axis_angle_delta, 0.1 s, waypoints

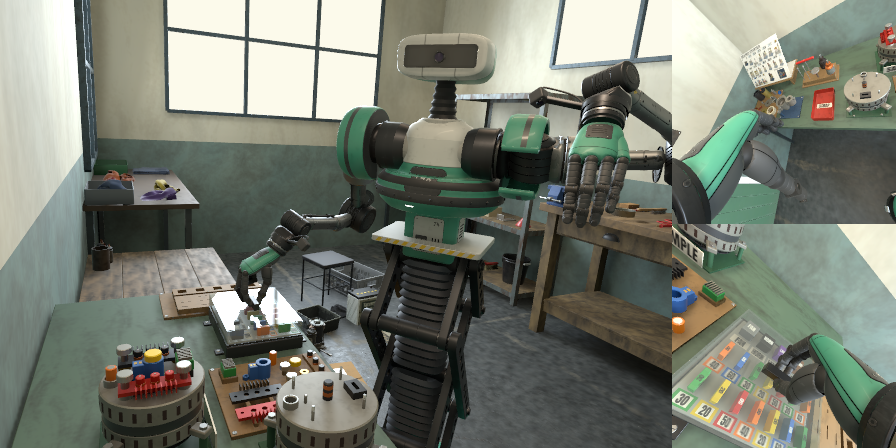R 287 -354 89, 3 -3 -100, 83 -55 4, 8, tips 16 35 124, 24 58 125, 6 57 125, -10 43 55, -22 42 51. L 379 330 440, 0 0 -100, -100 0 0, 96, tips 15 12 123, 21 -106 124, 4 -106 125, -13 -107 122, -28 -104 102. Base. Camera 1162 345 554, -86 -46 -22, -49 87 6

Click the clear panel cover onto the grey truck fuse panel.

right position: 0.0 0.0 -0.6; rotation: 0.95 0.31 -0.05 0.6; gripper: 0.0; thumb: 0.4 2.9 -1.3; index: -0.3 -1.4 -0.6; middle: 0.0 -1.6 -0.8; ring: 0.0 0.0 0.0; little: 0.0 0.0 0.0
left position: 0.0 -0.1 0.0; rotation: 0.05 0.95 -0.31 0.2
base: 0.0 0.0 0.0
